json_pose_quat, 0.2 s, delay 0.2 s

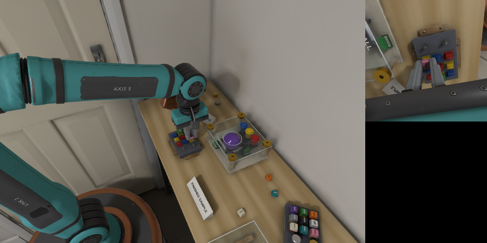R 502 -47 45, 0 0 -100, -98 21 0, 16. Camera 213 -483 632, 36 61 -70, 82 -57 -7
{"arm": {"position": [0.502, -0.047, 0.045], "rotation": [0.000, 0.630, -0.777, 0.001], "gripper": 0.016}}

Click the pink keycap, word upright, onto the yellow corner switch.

{"arm": {"position": [0.501, -0.047, 0.030], "gripper": 0.000}}
